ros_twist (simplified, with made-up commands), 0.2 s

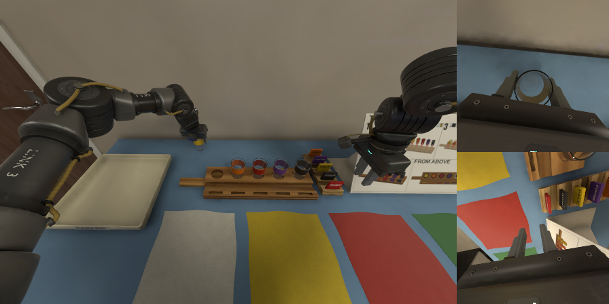R 416 -401 983, 0 -18 -98, 100 -1 0, 28. L 730 147 871, 42 -6 -91, -15 -99 0, 58. Base. Head 0 43. Camera 133 0 1346, 73 0 -68, 0 -100 0

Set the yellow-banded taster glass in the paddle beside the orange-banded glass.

right_twist: {linear: {x: 0.000, y: 0.000, z: 0.000}, angular: {x: 0.00, y: 0.00, z: 0.00}}
right_gripper: {position: 0.028}
left_twist: {linear: {x: 0.000, y: 0.000, z: 0.000}, angular: {x: 0.00, y: 0.00, z: 0.00}}
left_gripper: {position: 0.048}
cmd_vel: {linear: {x: 0.000, y: 0.000}, angular: {z: 0.00}}
head: {pan: 0.00, tilt: 0.00}
